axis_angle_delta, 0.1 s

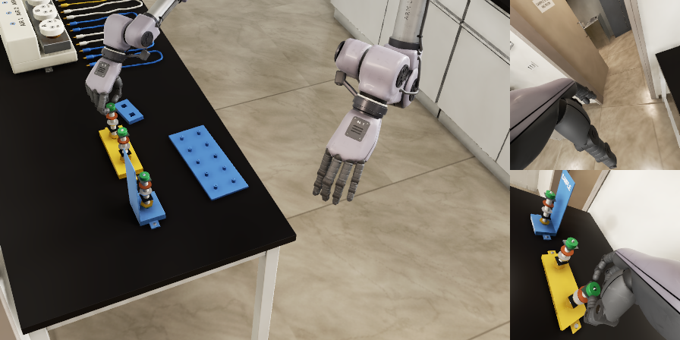R 354 -454 129, -1 -1 -100, 99 11 -1, 17, tips 15 24 108, 23 68 110, 5 43 74, -11 40 66, -27 38 59. L 494 296 420, 0 0 -100, -100 0 0, 96, tips 15 12 123, 26 -105 124, 5 -106 125, -16 -106 122, -40 -102 103. Base. Camera 1338 602 1285, -62 -36 -70, -55 84 5

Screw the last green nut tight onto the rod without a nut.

right position: 0.2 0.1 0.1; rotation: 0.02 0.00 1.00 21.5; gripper: 1.7; thumb: -0.1 -0.1 0.0; index: 0.1 0.1 0.0; middle: 0.0 0.0 0.0; ring: 0.0 0.0 -0.1; little: 0.0 0.0 0.0
left position: 0.1 0.0 0.0
base: 0.0 0.0 0.0
